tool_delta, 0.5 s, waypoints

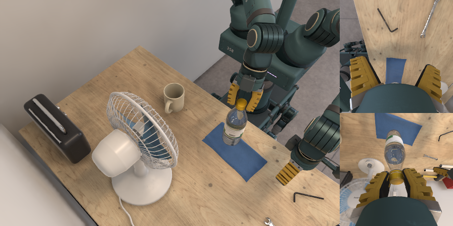R 188 684 484, -17 93 -33, 89 0 -45, 27. L 340 791 328, 0 100 0, -79 0 -61, 87. Camera 965, -2 83 55, 100 3 0

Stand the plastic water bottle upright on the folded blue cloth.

R526526561499500498476 L500500500500500500501
